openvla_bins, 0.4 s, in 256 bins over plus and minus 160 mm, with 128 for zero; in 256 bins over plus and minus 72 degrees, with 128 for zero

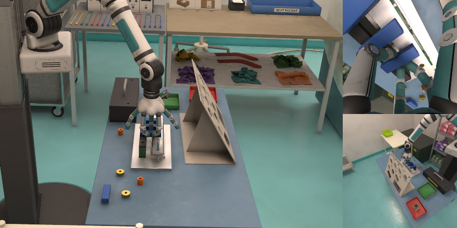R -78 66 1843, -3 89 45, 1 45 -89, 29, tips 0 -23 145, 100 -33 139, 12 19 146, -11 19 146, -91 -29 144. Base. Camera 1802, 4 -89 -45

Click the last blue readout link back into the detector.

117 122 94 129 115 121 54 128 127 129 137 125 121 130 129 128 125 129 128 113 123 119 128 128 128
